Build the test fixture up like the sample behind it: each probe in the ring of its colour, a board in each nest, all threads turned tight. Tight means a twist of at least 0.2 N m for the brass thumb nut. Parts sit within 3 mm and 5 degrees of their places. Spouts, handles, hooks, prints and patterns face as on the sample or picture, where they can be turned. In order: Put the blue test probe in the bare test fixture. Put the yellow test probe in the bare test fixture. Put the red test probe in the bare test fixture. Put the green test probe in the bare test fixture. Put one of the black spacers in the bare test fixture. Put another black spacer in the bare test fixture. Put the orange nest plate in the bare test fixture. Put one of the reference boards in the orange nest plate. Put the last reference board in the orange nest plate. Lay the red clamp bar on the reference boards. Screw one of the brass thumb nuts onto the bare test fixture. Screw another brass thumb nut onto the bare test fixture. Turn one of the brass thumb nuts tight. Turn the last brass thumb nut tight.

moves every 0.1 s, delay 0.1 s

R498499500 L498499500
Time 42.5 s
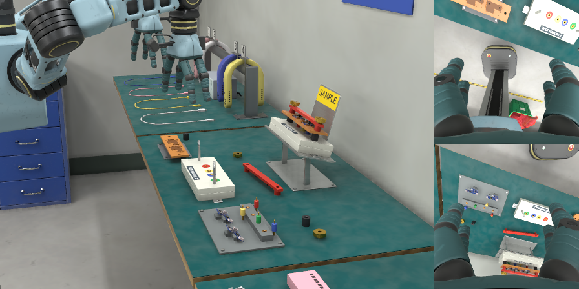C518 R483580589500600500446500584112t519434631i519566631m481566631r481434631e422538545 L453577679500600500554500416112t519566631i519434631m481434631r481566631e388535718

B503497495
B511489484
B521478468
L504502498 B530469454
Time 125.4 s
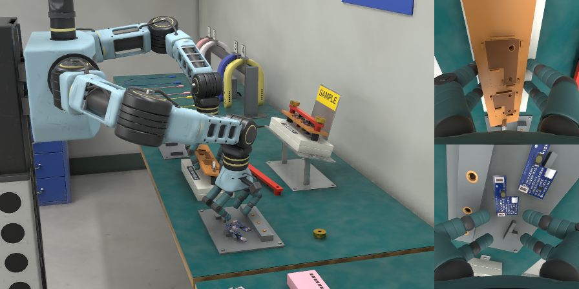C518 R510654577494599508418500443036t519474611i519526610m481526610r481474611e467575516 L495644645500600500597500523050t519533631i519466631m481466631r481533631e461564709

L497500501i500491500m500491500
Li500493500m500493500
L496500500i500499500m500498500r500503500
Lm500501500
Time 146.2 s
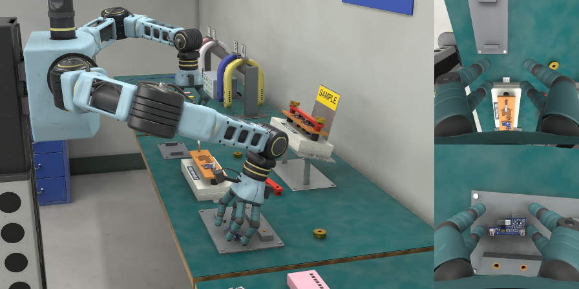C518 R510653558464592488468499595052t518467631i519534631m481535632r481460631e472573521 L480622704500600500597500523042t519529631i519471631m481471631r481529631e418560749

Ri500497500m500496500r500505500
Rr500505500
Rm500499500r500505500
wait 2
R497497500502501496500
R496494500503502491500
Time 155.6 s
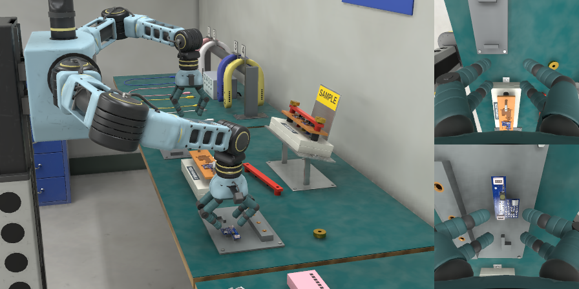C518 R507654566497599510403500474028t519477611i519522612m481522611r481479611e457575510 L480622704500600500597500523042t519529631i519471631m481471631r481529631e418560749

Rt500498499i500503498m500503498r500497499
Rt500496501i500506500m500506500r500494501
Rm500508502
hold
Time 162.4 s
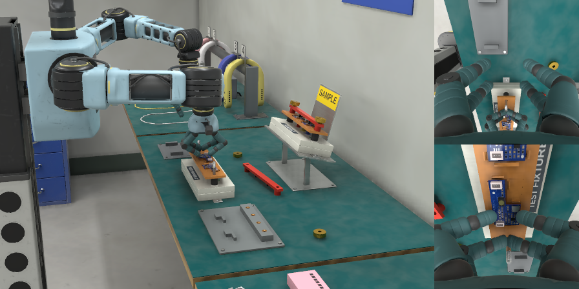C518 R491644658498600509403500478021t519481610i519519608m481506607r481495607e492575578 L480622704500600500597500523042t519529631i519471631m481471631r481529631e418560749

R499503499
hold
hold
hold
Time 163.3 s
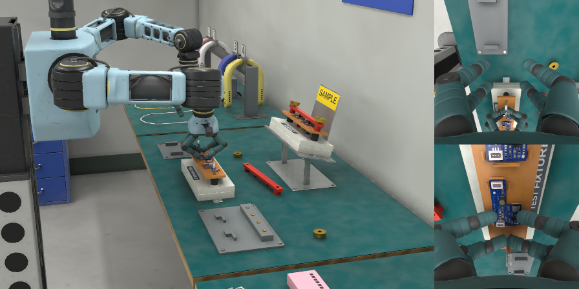C518 R491645658498600509403500478023t519480609i519520609m481508608r481493608e492575578 L480622704500600500597500523042t519529631i519471631m481471631r481529631e418560749

R499496498t500492502i500508503m500517502r500482502 L516506481500498500500
R500487497500498500500t500495501i500505502m500517503r500482503 L527511469500497500500
R502476494500495500500t500498501e501486494 L536515460500497499500e550494472
R510470483500489500500 L543518453500496499500
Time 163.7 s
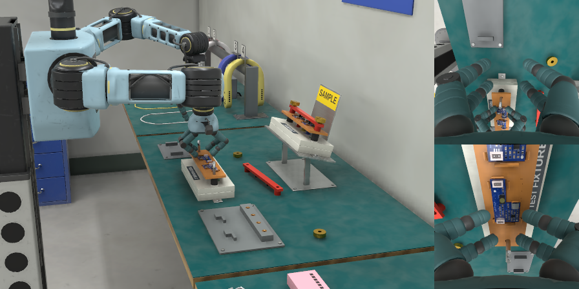C518 R491642658498600509403500476036t519474611i519526610m481523610r481477610e492574577 L487626697499600500597501525042t519529631i519471631m481471631r481529631e429559744

R519470469499483499500 L546519449500496499500
R527476456499479499500 L548520446500495499500
R531484448499477499500 L549520445499495499500
R534491444498476499500 L550521445499496499500
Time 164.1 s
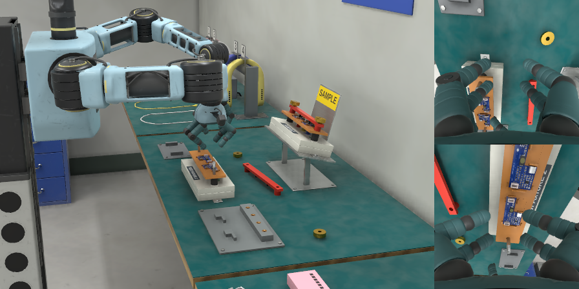C518 R499634646497600508410501457036t519474611i519526610m481526611r481474610e492569566 L503632681499600500595501530042t519529631i519471631m481471631r481529631e447560730

R535496443498475499500 L549521446499496499500
R536499442498475499500 L549522446500496498500
R536501442498475499500 L548523447500495498500
R536502442498475499500 L544524451500495498500
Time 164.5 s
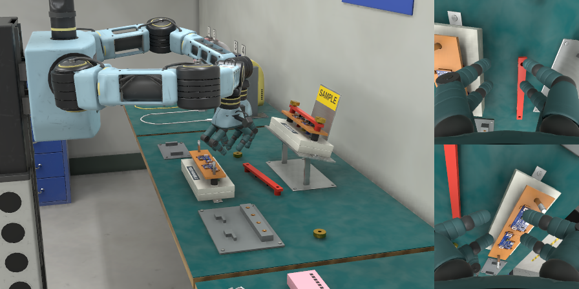C518 R511633628496600506425501434036t519474611i519526610m481526611r481474611e490570552 L519639664499600500594501535042t519529631i519471631m481471631r481529631e461567710

R536502442498474499500 L538524457
R535502443498474498500 L528523468500497498500
R535502443498474498500 L518521478
R535502443499475498500 L509514488
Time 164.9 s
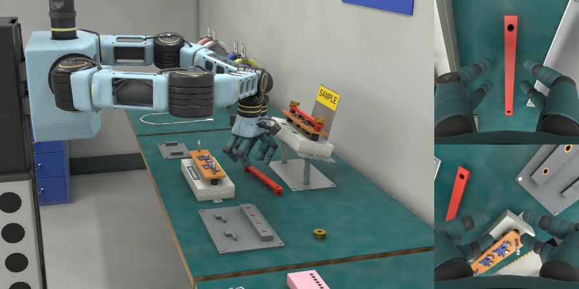C518 R523634609496600503447501415036t519474611i519526610m481526611r481474611e486571542 L530647652499600500592501538042t519529631i519471631m481471631r481529631e465575690

R535502444499475498500e491499482
R536501444499475498500
R536501444499475498500
R536502443499475498500 L499500501
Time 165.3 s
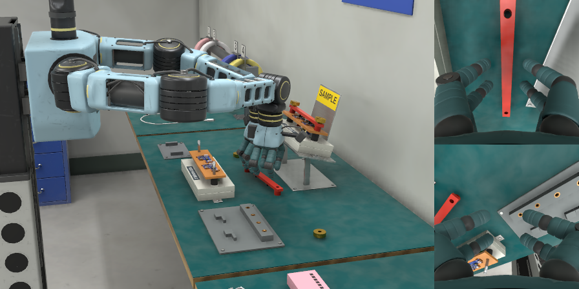C518 R535635591497600502472501404036t519474611i519526610m481526611r481474611e483570536 L531649651500600500592500538042t519529631i519471631m481471631r481529631e465577687

R535504443499474498500
R535507443499474497500
R534510445499475497500
R531515450499476497500
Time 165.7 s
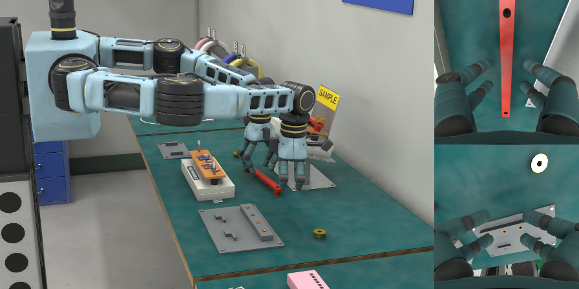C518 R547637573498600501500501400036t519474611i519526610m481526611r481474611e482572533 L531649651500600500592500538042t519529631i519471631m481471631r481529631e465577687

R526520457499478498500
R519523469499483498500
R511523481499488498500
R505516491
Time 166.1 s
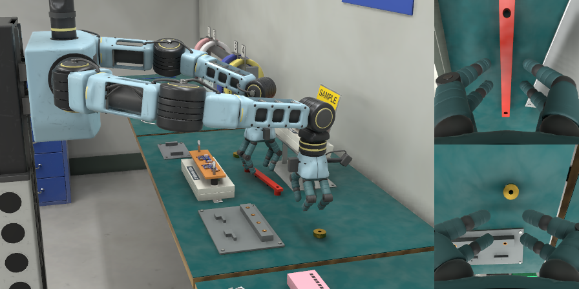C518 R554644561499600501520501402036t519474611i519526610m481526611r481474611e483575535 L531649651500600500592500538042t519529631i519471631m481471631r481529631e465577687

hold
hold
R499500501500499500500
R499500501
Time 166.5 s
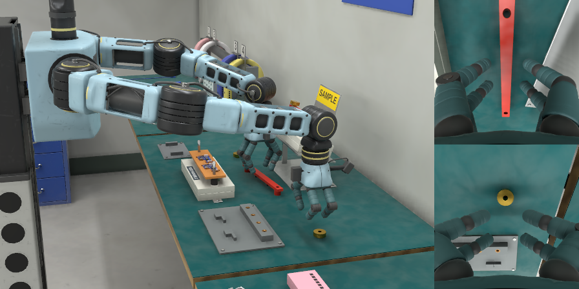C518 R555646560500600500523500403036t519474611i519526610m481526611r481474611e483576536 L531649651500600500592500538042t519529631i519471631m481471631r481529631e465577687

hold
hold
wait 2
R498498502
R498498503 L498499502
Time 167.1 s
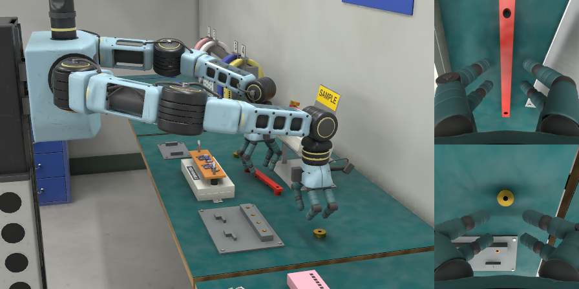C518 R555646560500600500523500403036t519474611i519526610m481526611r481474611e483577536 L531649651500600500592500538042t519529631i519471631m481471631r481529631e465577687

hold
hold
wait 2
Rt500499501i500501501m500501501r500499501
Rt500492509i500508509m500508509r500492509
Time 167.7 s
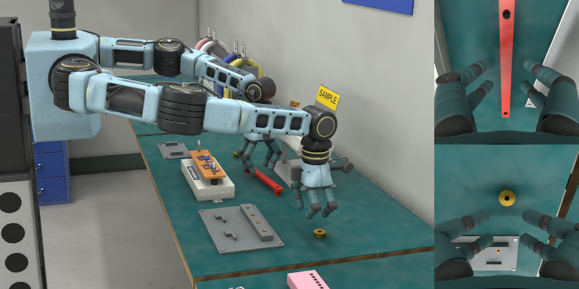C518 R555646561500600500523500403036t519474611i519526611m481526611r481474611e483576536 L531649651500600500592500538042t519529631i519471631m481471631r481529631e465577688

Rt500479517i500522518m500522518r500478518
Rt500467518i500529519m500529519r500471519
Rt500472511i500531512m500531512r500469512
Ri500519505m500519505r500481505
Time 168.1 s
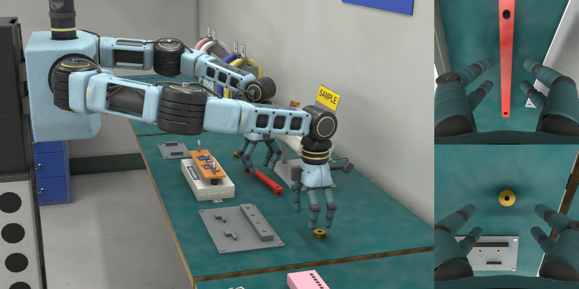C518 R555646561500600500523500403097t519441631i519554631m481554631r481446631e483576536 L531649651500600500592500538042t519529631i519471631m481471631r481529631e465577688

Rt500492500i500512500m500512500r500488500
hold
hold
R498502501t500510500i500490500m500490500r500510500 L498505500499500500500t500496500i500505500m500505500r500495500
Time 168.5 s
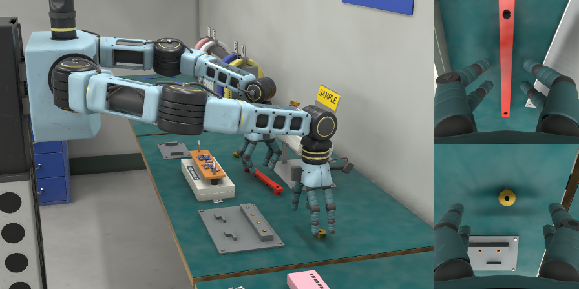C518 R555646561500600500523500403112t519434631i519566631m481565631r481435631e483576536 L531649651500600500592500538042t519529631i519471631m481471631r481529631e465577688

R499505501t500512500i500488500m500488500r500512500 L497510500
R499508501t500511500i500488500m500488500r500512500 L497514500t500496500
R499509501t500510500i500489500m500489500r500511500 L498513500t500496500i500505500m500505500r500495500
R499509501t500511500i500489500m500489500r500511500 L498510500t500496500i500504500m500504500r500496500
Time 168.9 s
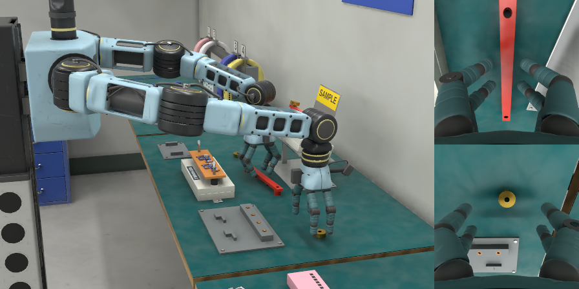C518 R555648561500600500523500403088t519448632i519552631m481552631r481448631e484577537 L531653651500600499592500538032t519525631i519476631m481477631r481523631e465579687

R499507501t500510500i500489500m500489500r500511500 L498506501t500496500i500504500m500504500r500496500
Rt500501500i500497500m500497500r500503500 Lt500496500i500504500m500504500r500496500
R498502500t500506500i500488500m500488500r500512500 Lt500496500i500504500m500504500r500496500
Rt500501500i500498500m500498500r500502500 Lt500496500i500504500m500504500r500496500
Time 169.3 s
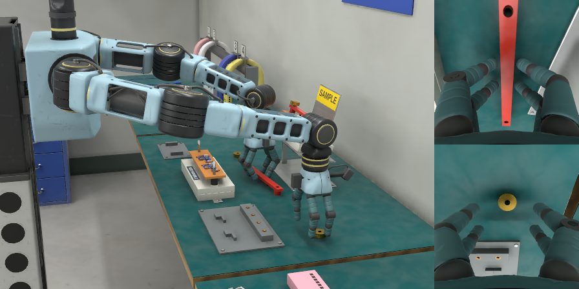C518 R555650561500600500524500403071t519455632i519543631m481543632r481457631e484578537 L531654651500600499592500538022t519520631i519481631m481481631r481519631e465580686

Rt500508499i500488499m500489499r500512499 Lt500496500i500504500m500504500r500496500
Rt500501500i500502500m500502500r500498500 Lt500496500i500504500m500504500r500496500
Lt500496500i500504500m500504500r500496500
Rt500498500i500505500r500495500 Lt500498500i500504499m500504499r500496499
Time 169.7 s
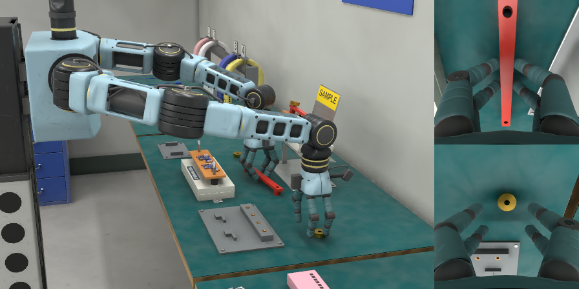C518 R555651561500600500524500403063t519460632i519539631m481539631r481461631e484578537 L531654651500600499592500538015t519516631i519484631m481484631r481516631e465580686

Lt500493497i500513495m500513495r500487495
Lt500487494i500521490m500521490r500479490
L498498500t500486493i500523488m500523488r500477488
L495489500500501500500
L489478500500502500500i500522489r500478489
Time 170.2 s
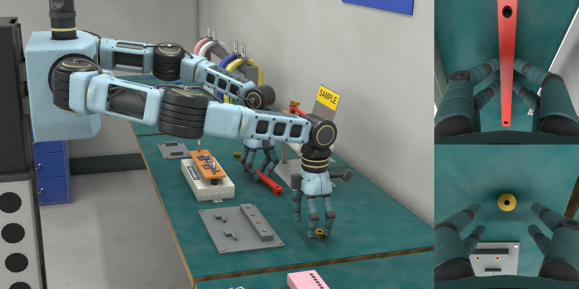C518 R555651561500600500523500403066t519459631i519541631m481541632r481459631e484578537 L531654651500600499592500538012t519514630i519486630m481486631r481514630e465580687

L478468501500503500500m500522489
L465461501500504500500t500487495
L454458501500505500500
L446457501500506500500e489463542
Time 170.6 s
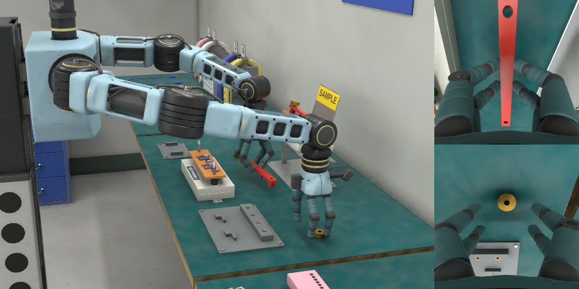C518 R555651561500600500523500403066t519459631i519541631m481541632r481459631e484578537 L524644650501600500594500535012t519514630i519486630m481486630r481514630e464570699

L441458500500507501500
L439460500500507501500
L442465500500506502500
L447472500500505501500
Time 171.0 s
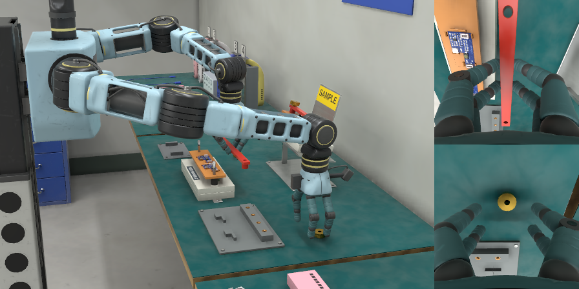C518 R555651561500600500523500403066t519459631i519541631m481541632r481459631e484579537 L507631650501600500596499528012t519514630i519486630m481486630r481514630e459559711

L458484500500504501500
L468494500
L480499501
L490500501
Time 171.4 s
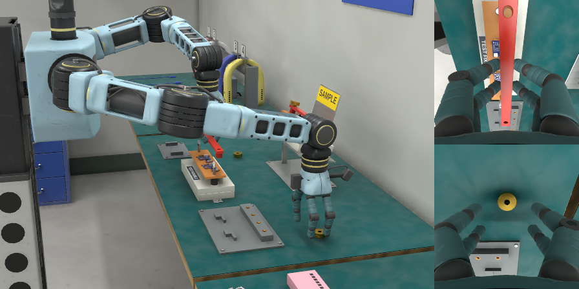C518 R555651561500600500523500403066t519459631i519541631m481541632r481459631e484579537 L494626650501600500597499524012t519514630i519486630m481486630r481514630e456556716

hold
L498500500500501501500
hold
hold
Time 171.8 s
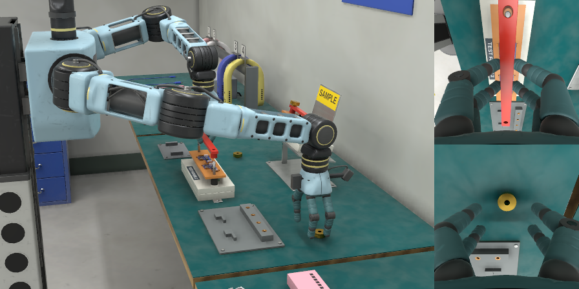C518 R555651561500600500523500403066t519459631i519541631m481541632r481459631e484579537 L492627650500600500597500524012t519514630i519486630m481486630r481514630e456556716

hold
L499502501500499500500
L499504501
L499505501
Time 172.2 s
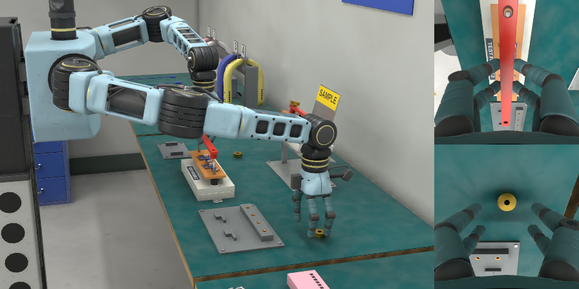C518 R555651561500600500523500403066t519459631i519541631m481541632r481459631e484579537 L492627650500600500597500524012t519514630i519486630m481486630r481514630e456556716

L499506501
L499506501
L499507501
L499508501
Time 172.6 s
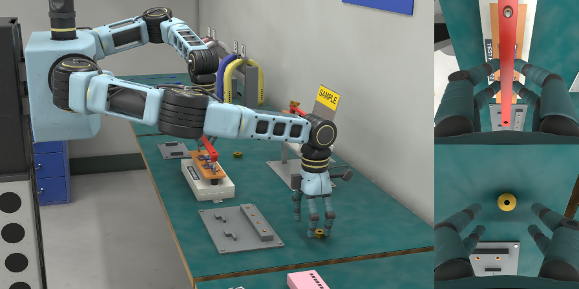C518 R555651561500600500523500403066t519459631i519541631m481541632r481459631e484579537 L493629650500600500597500524012t519514630i519486630m481486630r481514630e456557716

L498510501
L498514501
L498517501
L499517501
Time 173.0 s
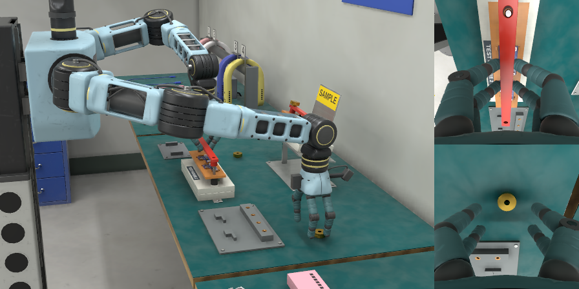C518 R555651561500600500523500403066t519459631i519541631m481541632r481459631e484579537 L492634650500600500597500524012t519514630i519486630m481486630r481514630e457559715

L499515500
L499512501
L499509501
hold
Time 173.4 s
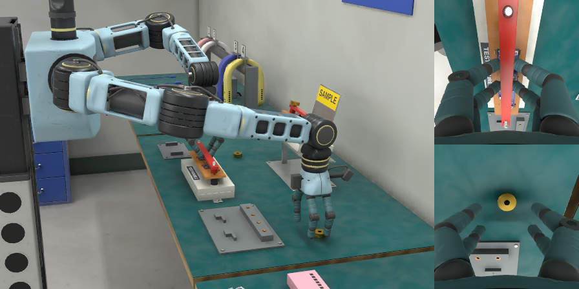C518 R555651561500600500523500403066t519459631i519541631m481541632r481459631e484579537 L492638650500600500597500524012t519514630i519486630m481486630r481514630e458561715

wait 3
Lt500490496i500517492m500517492r500483492
L499498500t500497499i500506498m500506498r500494498
Lt500501500i500499500m500499500r500501500
L499495501t500503500i500497500m500497500r500503500
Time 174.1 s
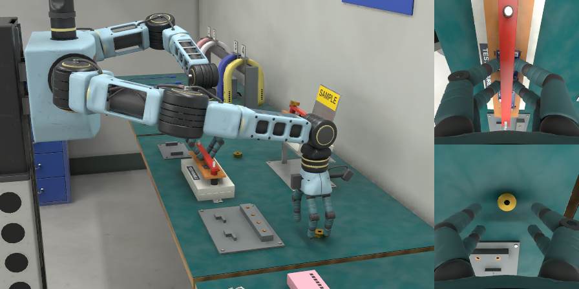C518 R555651561500600500523500403066t519459631i519541631m481541632r481459631e484579537 L492638650500600500597500524014t519515630i519485631m481485631r481515631e458562715

L499486501500499500500t500505500i500495500m500495500r500505500
L500476503500498500500t500518501i500482500m500482500r500518500
L505466512500495500500t500523501i500476500m500476500r500524500
L512463524500492500500i500480500
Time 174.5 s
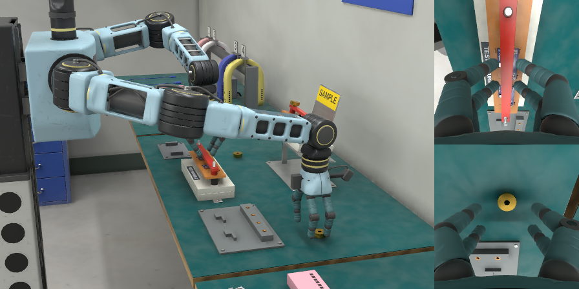C518 R555651561500600500523500403066t519459631i519541631m481541632r481459631e484579537 L493634650500600500597500526036t519527631i519475631m481475631r481526631e457559716

L521472539500490500500r500511500
L529485551500488500500e487496520
L533499558500487500500e489501518
R499499501 L535509560500487500500e491507516
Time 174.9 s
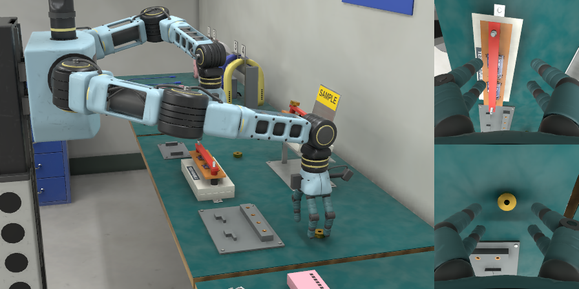C518 R555651561500600500523500403066t519459631i519541631m481541632r481459631e484578537 L500626662500600499593500536065t519541631i519460631m481459631r481540631e452557722

L534517560500487500500
L533524559501488499500
L532531557501487499500
L530536553501488499500
